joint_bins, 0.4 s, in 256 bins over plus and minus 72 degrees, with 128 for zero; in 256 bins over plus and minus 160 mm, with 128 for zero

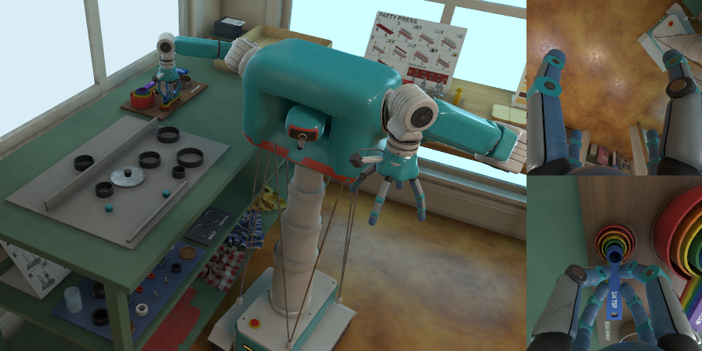R joints -60 36 64 101 69 -96 74, -85 -686 57, -2 0 -100, -58 -82 1, 18, tips 0 -14 123, 15 0 123, 0 17 122, -17 0 122. L joints 88 80 -53 97 -72 113 -47, 422 370 367, 1 0 -100, 1 -100 0, 126, tips 0 73 123, 73 0 123, 0 -73 123, -73 0 123. Torso joints 475. Base. Camera 1253 564 987, -70 -41 -58, -55 83 7

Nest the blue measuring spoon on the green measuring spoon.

128 128 127 128 127 129 128 6 128 128 128 128 128 128 128 128 128 128 128 128 128 128 128 128 128 128 128 255 128 128 128 128 128 128 128 128 128 128 128 128 128 128 128 128
